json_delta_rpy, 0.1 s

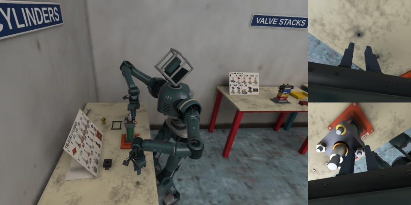R 331 -76 227, 0 0 -100, -73 -69 0, 23. L 467 318 113, -1 0 -100, 14 -99 0, 25. Base. Camera 746 963 967, -43 -76 -48, -88 47 5

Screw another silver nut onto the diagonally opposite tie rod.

{"right": {"position": {"x": -0.2, "y": 0.4, "z": 0.1}, "rotation": {"roll": 0.0, "pitch": 0.0, "yaw": 12.5}}}
